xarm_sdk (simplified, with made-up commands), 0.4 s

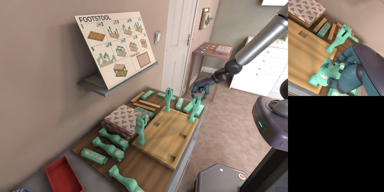R 415 -76 198, 4 12 -99, 98 -19 1, 19, tips 15 23 124, 15 69 125, 6 45 63, -10 43 56, -22 42 51. Base. Camera 467 678 659, 29 -78 -55, -93 -36 1
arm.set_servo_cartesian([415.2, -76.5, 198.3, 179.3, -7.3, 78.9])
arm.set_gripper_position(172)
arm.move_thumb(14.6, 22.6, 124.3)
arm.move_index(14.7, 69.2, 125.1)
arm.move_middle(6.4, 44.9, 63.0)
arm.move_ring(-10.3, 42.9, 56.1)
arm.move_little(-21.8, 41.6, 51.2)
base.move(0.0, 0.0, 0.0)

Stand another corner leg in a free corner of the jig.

arm.set_servo_cartesian([415.3, -75.6, 197.0, 179.4, -7.4, 79.0])
arm.set_gripper_position(202)
arm.move_thumb(14.6, 19.2, 124.4)
arm.move_index(14.9, 72.7, 125.3)
arm.move_middle(6.4, 44.9, 62.9)
arm.move_ring(-10.6, 43.1, 55.8)
arm.move_little(-21.2, 41.1, 51.9)
